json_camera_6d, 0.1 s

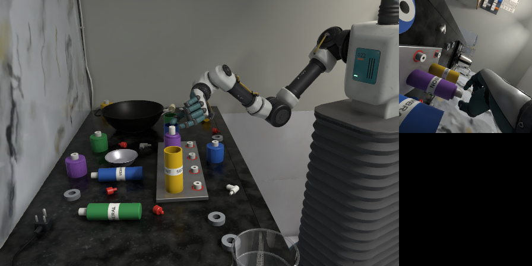R -63 -28 970, -76 50 -42, 59 25 -77, 16, tips 14 26 124, 15 70 125, 7 44 66, -10 41 59, -22 40 53. Base. Camera 503, 0 -93 -37
{"arm": {"position": [-0.063, -0.028, 0.970], "rotation": [0.279, 0.832, 0.480, 0.585, 0.250, -0.771], "gripper": 0.016, "thumb": [0.014, 0.026, 0.124], "index": [0.015, 0.070, 0.125], "middle": [0.007, 0.044, 0.066], "ring": [-0.010, 0.041, 0.059], "little": [-0.022, 0.040, 0.053]}, "base": [0.000, 0.000, 0.000]}

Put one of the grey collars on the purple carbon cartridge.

{"arm": {"position": [-0.040, -0.056, 1.008], "rotation": [0.449, 0.742, 0.498, 0.522, 0.234, -0.820], "gripper": 0.016, "thumb": [0.015, 0.025, 0.124], "index": [0.015, 0.068, 0.125], "middle": [0.007, 0.044, 0.073], "ring": [-0.010, 0.041, 0.063], "little": [-0.021, 0.039, 0.056]}, "base": [0.000, 0.000, 0.000]}
